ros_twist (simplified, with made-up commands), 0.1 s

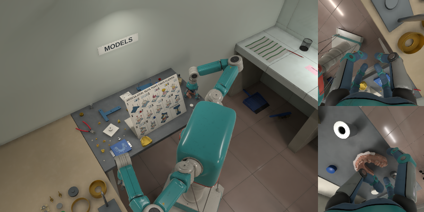R 249 -488 18, -1 0 -100, -86 50 1, 20, tips 0 22 83, 53 0 124, 0 56 123, -53 0 123. L 329 392 164, -1 0 -100, 42 91 0, 26, tips 0 20 123, 20 0 123, 0 -20 123, -20 0 123. Base. Camera -39 863 1474, 24 -60 -77, -92 -40 2

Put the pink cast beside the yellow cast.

right_twist: {linear: {x: 0.001, y: -0.003, z: -0.010}, angular: {x: 0.00, y: 0.00, z: 0.00}}
right_gripper: {position: 0.019}
right_thumb: {thumb_x: 0.000, thumb_y: 0.009, thumb_z: 0.014}
right_index: {index_x: 0.000, index_y: 0.000, index_z: 0.000}
right_middle: {middle_x: 0.000, middle_y: 0.000, middle_z: 0.000}
right_ring: {ring_x: 0.000, ring_y: 0.000, ring_z: 0.000}
left_twist: {linear: {x: 0.000, y: 0.000, z: 0.000}, angular: {x: 0.00, y: 0.00, z: 0.00}}
left_gripper: {position: 0.027}
left_thumb: {thumb_x: 0.000, thumb_y: 0.000, thumb_z: 0.000}
left_index: {index_x: 0.000, index_y: 0.000, index_z: 0.000}
left_middle: {middle_x: 0.000, middle_y: 0.000, middle_z: 0.000}
left_ring: {ring_x: 0.000, ring_y: 0.000, ring_z: 0.000}
cmd_vel: {linear: {x: 0.000, y: 0.000}, angular: {z: 0.00}}
